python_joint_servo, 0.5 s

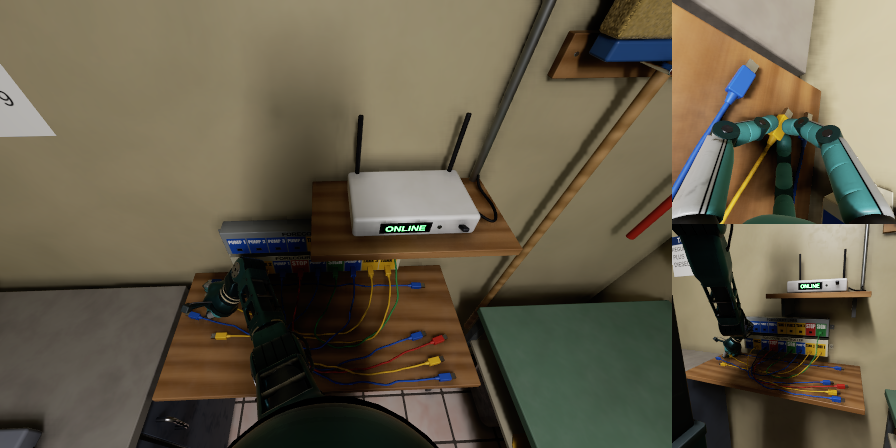R joints -25 32 53 41 -84 14, 547 351 910, 45 58 -68, 89 -26 37, 10, tips 0 -17 152, 6 3 151, -15 9 152. Torso joints 779. Base. Camera 109 -2 1678, 68 -2 -73, -3 -100 0
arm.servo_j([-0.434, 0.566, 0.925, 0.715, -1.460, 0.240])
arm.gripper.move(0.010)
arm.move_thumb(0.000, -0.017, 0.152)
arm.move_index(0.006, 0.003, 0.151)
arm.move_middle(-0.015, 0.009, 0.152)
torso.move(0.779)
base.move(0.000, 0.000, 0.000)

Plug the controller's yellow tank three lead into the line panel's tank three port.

arm.servo_j([-0.435, 0.551, 1.022, 0.709, -1.525, 0.298])
arm.gripper.move(0.000)
arm.move_thumb(0.000, -0.010, 0.150)
arm.move_index(0.001, 0.001, 0.149)
arm.move_middle(-0.008, 0.004, 0.149)
